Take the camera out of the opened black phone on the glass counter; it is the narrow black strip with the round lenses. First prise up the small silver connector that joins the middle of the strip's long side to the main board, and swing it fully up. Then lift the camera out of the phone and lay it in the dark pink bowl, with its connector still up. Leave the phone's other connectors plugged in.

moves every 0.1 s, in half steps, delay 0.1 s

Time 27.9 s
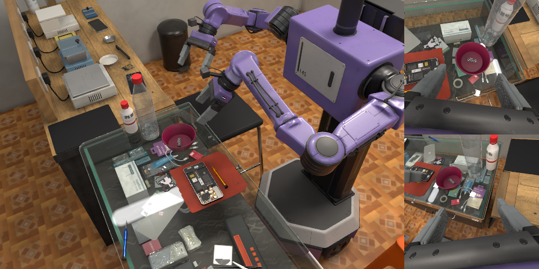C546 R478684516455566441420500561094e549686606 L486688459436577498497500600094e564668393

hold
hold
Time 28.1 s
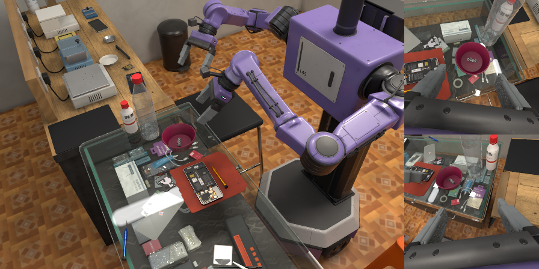C546 R478684516455566441420500561094e549686606 L486688459436577498497500600094e564668393

hold
hold
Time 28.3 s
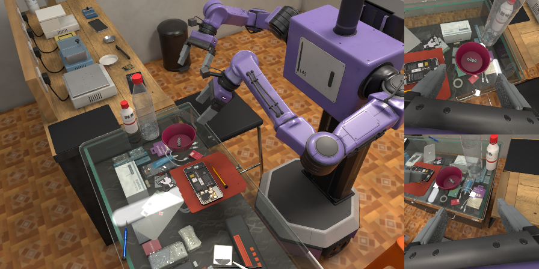C546 R478684516455566441420500561094e549686606 L486688459436577498497500600094e564668393

hold
hold
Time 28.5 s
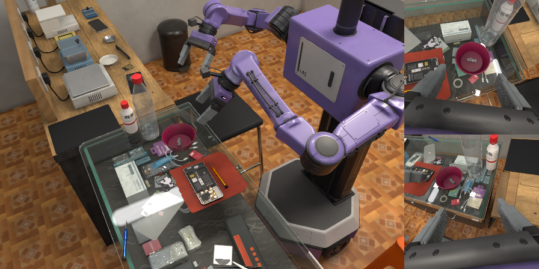C546 R478684516455566441420500561094e549686606 L486688459436577498497500600094e564668393

hold
